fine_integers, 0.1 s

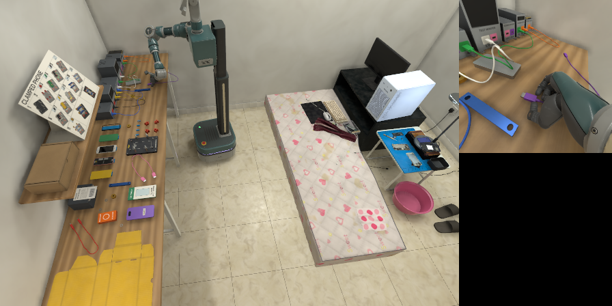R 467 -170 -1, 45 -4 -89, 5 -100 7, 8, tips 18 31 106, 18 64 108, 7 44 73, -10 40 65, -22 39 57. Base. Camera 262 1647 1305, -15 -58 -80, -97 26 -1
46687,-16985,-108,29957,1042,7140,824,1782,3059,10595,1764,6384,10799,666,4381,7340,-993,4006,6456,-2153,3926,5700,0,0,0

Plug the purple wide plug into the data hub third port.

46681,-17010,-117,29958,1038,7143,766,1784,3155,10645,1813,6224,10798,664,4392,7371,-997,4011,6545,-2147,3933,5888,1,3,0
